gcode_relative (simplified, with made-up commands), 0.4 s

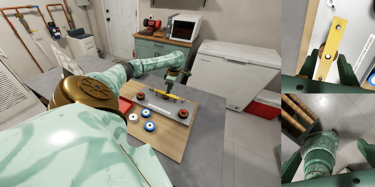R 374 -171 163, 0 0 -100, 0 -100 0, 110. L 494 488 104, 1 0 -100, -80 -60 -1, 38. Base. Head 64 42. Camera 85 75 575, 32 66 -68, 90 -44 0

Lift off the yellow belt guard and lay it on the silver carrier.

T2 G91 G1 X-9.9 Y9.0 Z-14.0 A-0.3 B-0.1 C-3.2 S41.1
